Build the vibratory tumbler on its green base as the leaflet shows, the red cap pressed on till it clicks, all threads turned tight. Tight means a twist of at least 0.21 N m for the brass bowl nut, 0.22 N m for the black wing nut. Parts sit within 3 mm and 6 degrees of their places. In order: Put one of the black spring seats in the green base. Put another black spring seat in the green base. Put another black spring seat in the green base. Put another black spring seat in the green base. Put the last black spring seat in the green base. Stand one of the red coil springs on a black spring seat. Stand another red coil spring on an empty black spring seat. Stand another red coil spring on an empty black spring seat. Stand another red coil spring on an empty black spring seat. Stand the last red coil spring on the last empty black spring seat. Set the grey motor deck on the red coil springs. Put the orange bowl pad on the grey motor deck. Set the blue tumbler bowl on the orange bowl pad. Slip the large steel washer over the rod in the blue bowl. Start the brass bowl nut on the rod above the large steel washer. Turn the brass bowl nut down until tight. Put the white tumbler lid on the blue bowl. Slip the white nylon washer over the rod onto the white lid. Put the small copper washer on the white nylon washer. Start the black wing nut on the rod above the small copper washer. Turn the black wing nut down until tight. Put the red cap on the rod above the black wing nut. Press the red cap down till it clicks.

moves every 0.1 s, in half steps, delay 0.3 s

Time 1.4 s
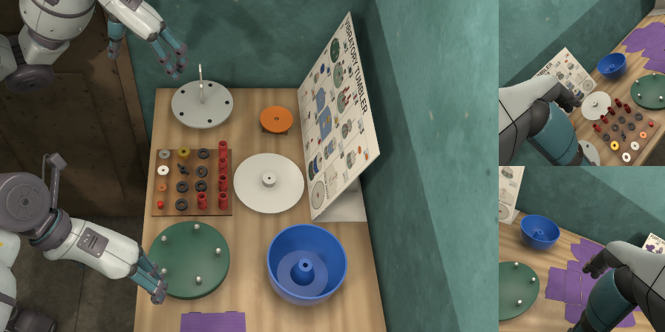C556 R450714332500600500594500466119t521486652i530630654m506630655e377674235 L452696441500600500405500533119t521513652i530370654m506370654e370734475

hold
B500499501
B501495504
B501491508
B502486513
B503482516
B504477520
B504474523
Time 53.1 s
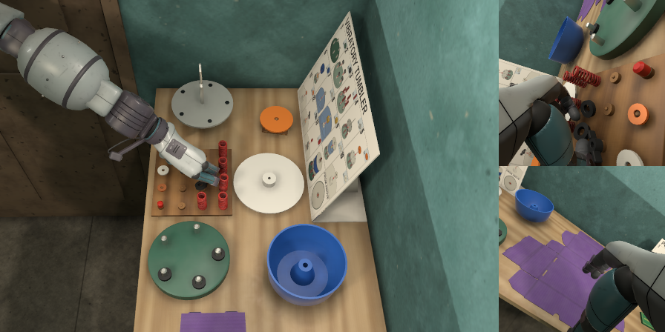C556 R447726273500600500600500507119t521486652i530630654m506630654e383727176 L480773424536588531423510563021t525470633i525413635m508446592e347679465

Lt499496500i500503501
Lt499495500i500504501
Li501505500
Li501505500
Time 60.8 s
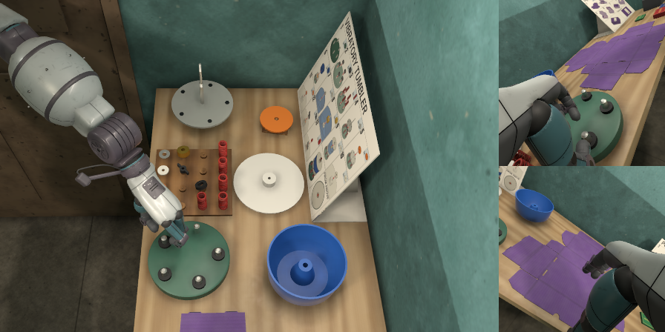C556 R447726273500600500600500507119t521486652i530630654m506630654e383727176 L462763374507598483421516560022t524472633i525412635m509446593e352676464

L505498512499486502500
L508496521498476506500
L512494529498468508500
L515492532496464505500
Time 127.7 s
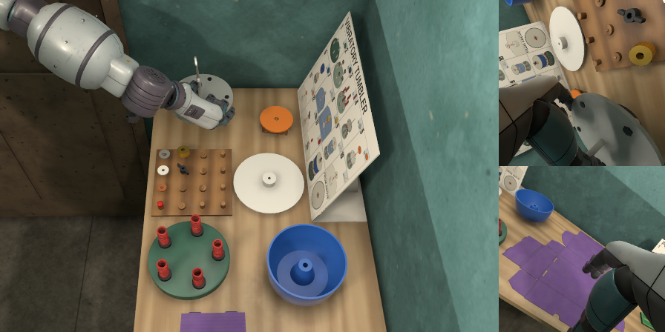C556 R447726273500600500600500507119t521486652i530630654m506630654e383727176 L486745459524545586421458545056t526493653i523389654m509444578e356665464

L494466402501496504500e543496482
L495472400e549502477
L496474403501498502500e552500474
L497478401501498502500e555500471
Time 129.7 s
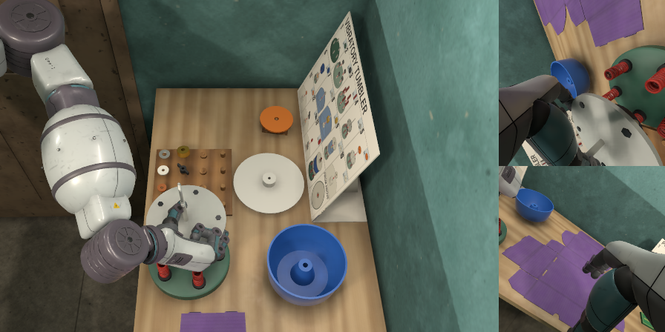C556 R448726273500600500600500507119t521486652i530630654m506630654e384727176 L483733365519545587419458540056t524493653i523389654m509444578e405672428

Le506498495
L499496498501500502500
hold
hold
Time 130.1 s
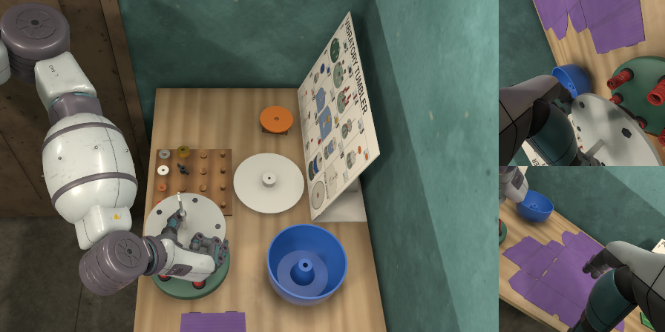C556 R447726273500600500600500507119t521486652i530630654m506630654e383727176 L483733362519546587419457540056t524493653i523390654m509444578e407672426

hold
hold
hold
L497492497
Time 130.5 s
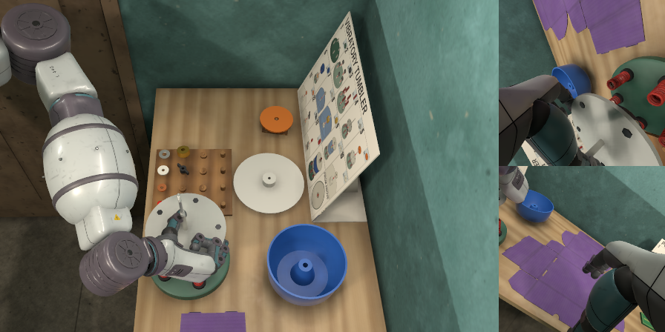C556 R447726273500600500600500507119t521486652i530630654m506630654e384727176 L483733362519545587419457540056t524493653i523390654m509444578e407672426

hold
hold
hold
L496498499
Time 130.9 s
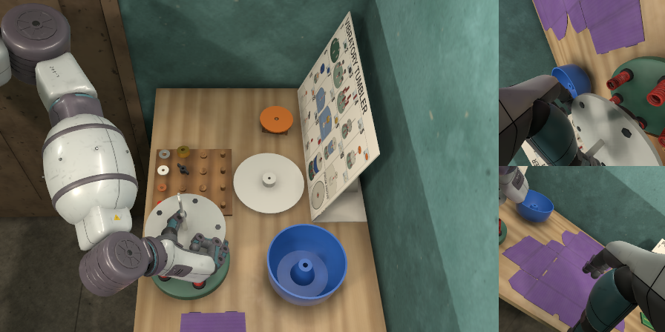C556 R447726273500600500600500507119t521486652i530630654m506630654e384727176 L483733362519545587419457540056t524493653i523390654m509444578e407672426

L496504499
L499512498
L499520498501498504500
L497526497499498504500e501510496
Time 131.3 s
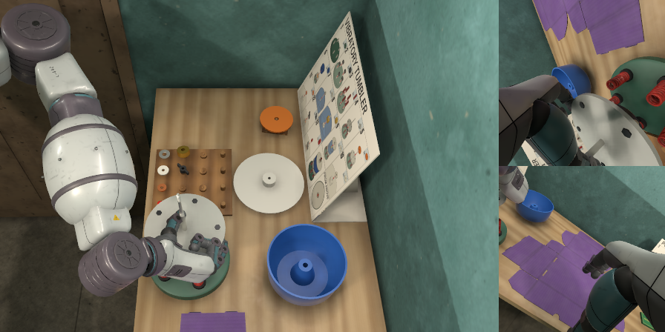C556 R447726273500600500600500507119t521486652i530630654m506630654e384727176 L483734362519545587419457540056t524493653i523390654m509444578e407673426

L497528497e499510498
L499526498499500504500e499510498
L498522499e499510496
L496516499e501508498
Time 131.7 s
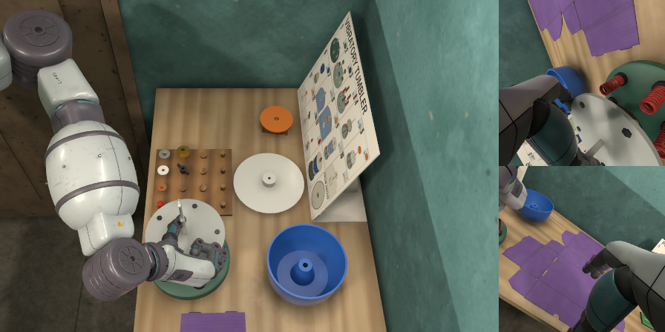C556 R448726273500600500600500507119t521486652i530630654m506630654e384727176 L483740362518546587419457540056t524493653i523390654m509444578e407676425

L497508497t492472498i502532498e501502498
Le502500499
hold
hold
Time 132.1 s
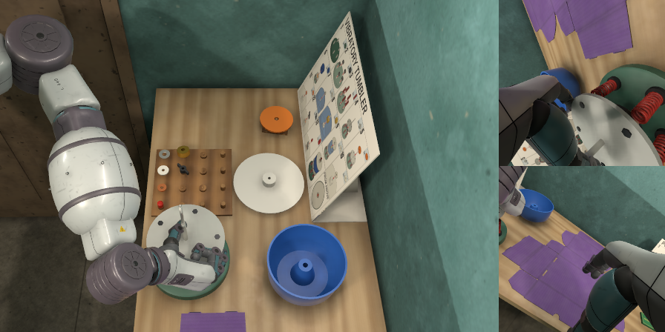C556 R447726273500600500600500507119t521486652i530630654m506630654e383727176 L483745362518547587419457540056t524493653i523390654m509444578e406678425

hold
hold
hold
L499496498499498502500t495472498
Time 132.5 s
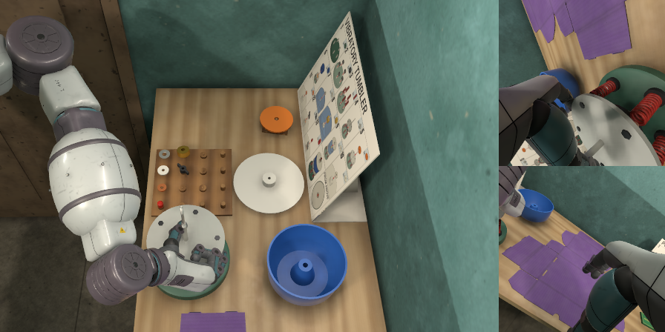C556 R447726273500600500600500507119t521486652i530630654m506630654e384727176 L483745362518547587419457540055t522493653i524390654m509444578e406678425

L499498498
L499504498499498502500
L499508498499498502500
L499512498
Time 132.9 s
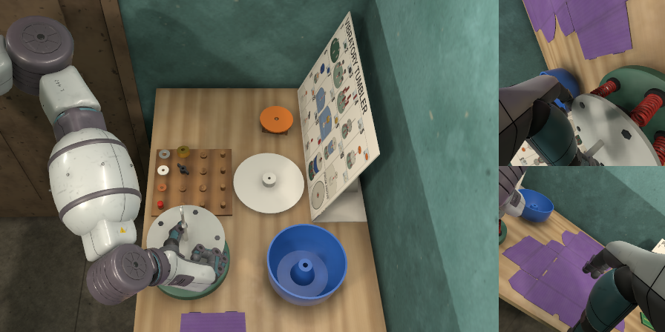C556 R447726273500600500600500507119t521486652i530630654m506630654e384727176 L483746362517547586419457539055t522493653i524390654m509444578e406679425

L499512498
L498512499
L498508499e501500498
L499502498e501498498
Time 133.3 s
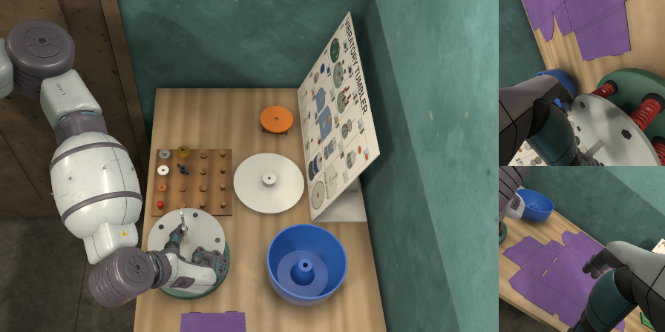C556 R447726273500600500600500507119t521486652i530630654m506630654e384727176 L483749362516548586418458539055t522493653i524390654m509444578e406681424

Le502498499
Lt497471498
L499498498501500502500
L500502500500500500500t498478499i502524499
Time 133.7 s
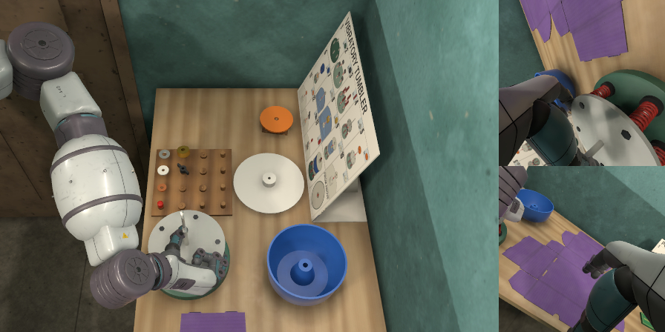C556 R447726273500600500600500507119t521486652i530630654m506630654e383727176 L483751362517548586418458539055t522493653i523390654m509444578e406681424

Lt499493500i500508500
Lt501500500i500499500
Lt501500500
Li500500501
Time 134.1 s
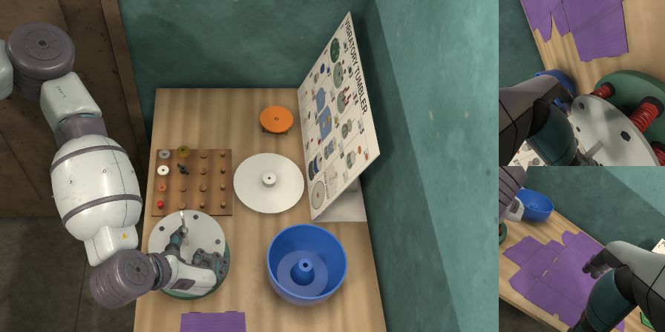C556 R447726273500600500600500507119t521486652i530630654m506630654e384727176 L483751362517548586418459539056t520494653i523391654m509444578e406681424

Lt500500501i500500501
Lt500502500i500498500
Lt500506500i500494500m500501504
Lt500510500i499491500m500501507
Lt500511500i499489500m500499509
Lt500506500i499494500m500500508
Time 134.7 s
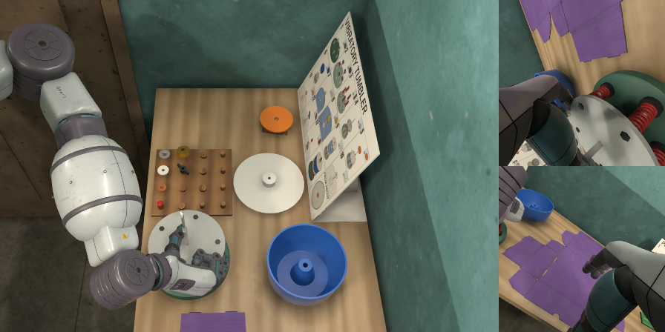C556 R447726273500600500600500507119t521486652i530630654m506630654e383727176 L483751362517548586418458539062t521498653i523386654m509444578e406681424

Li499499500m500500507
L499498498m500501505
L496488484i500501500
L495476469
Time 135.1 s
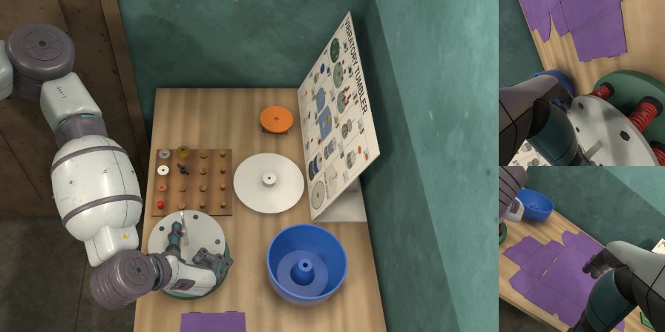C556 R447726273500600500600500507119t521486652i530630654m506630654e384727176 L483751362516548586418458539079t521509653i522374654m509445589e406681424

L493464462e519484479
L492462464
L494468473
L498480480
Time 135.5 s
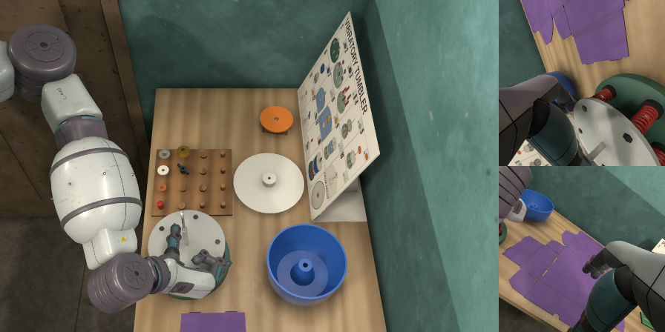C556 R447726273500600500600500507119t521486652i530630654m506630654e384727176 L482748357517548586418458539075t521508653i521380656m509446592e409680421

L499490491
hold
hold
hold
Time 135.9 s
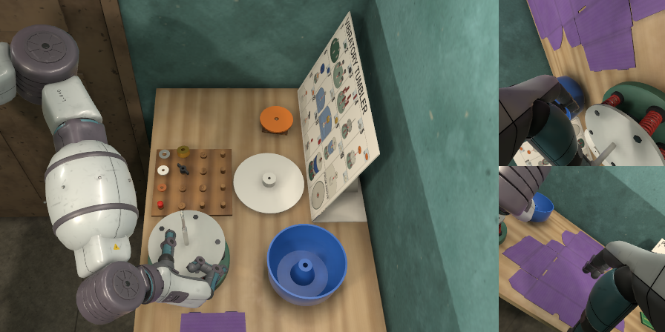C556 R447726273500600500600500507119t521486652i530630654m506630654e383727176 L481742352517548586418458539075t521508653i522381656m509446592e411678419

hold
L502500501
hold
L502500501
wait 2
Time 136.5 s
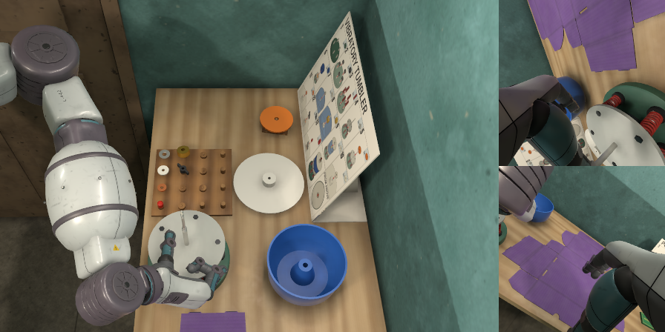C556 R447726273500600500600500507119t521486652i530630654m506630654e383727176 L481742352516548586418458539075t521508653i522381656m509446592e411678419

L500480500t500498500i500497499
L500456500t500497500i500499499
L500424500t500492502i500503501m500500499e505460506
L501404502t500499500i500495499m500500501e503448509
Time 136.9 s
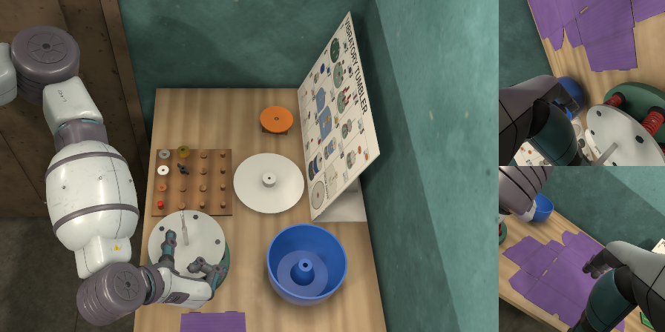C556 R447726273500600500600500507119t521486652i530630654m506630654e383727176 L481741352516548586418458539074t521508653i522381656m509446592e411678419

L508402521499502498500t500499500i500496498e492448525
L518424545497502495500t500492501i500505501m500500499e476460543
L529470576495504494500t501478502i501520503m500501496e457480560
L538508595494506492500t500501499i500499499m499500500e441496570
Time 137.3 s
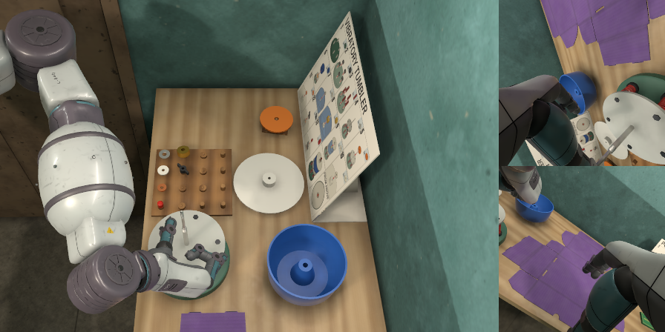C556 R447726273500600500600500507119t521486652i530630654m506630654e383726176 L482722354518548586418459540070t521504654i522380656m509446593e410668422

L539534604492508491500t500501500i500499500m500500501e434508574
L537540603492508491500t500492500i500508500m500499498e433512569
L538540602492508491500t500507499i500494498m500500501e433512563
L539540600493510489500t500499499i500498499m500500501e433510555
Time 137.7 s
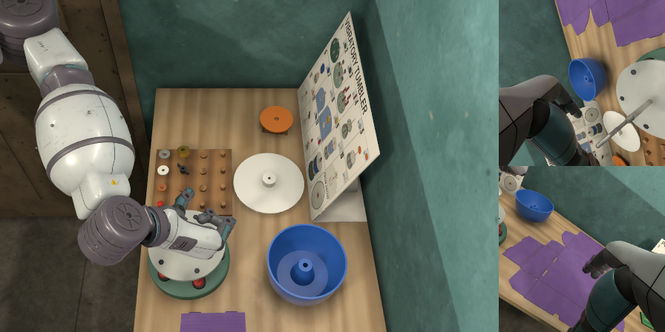C556 R447726273500600500600500507119t521486652i530630654m506630654e383727176 L489721372524551583418465545060t521497655i522386657m508446592e399666436

L539546600493510489500t500493500i500505500m500500498e437510550
L536550601492508491500t500507499i500494499m500500501
L536552601492508491500
L539548600493510489500m500500503
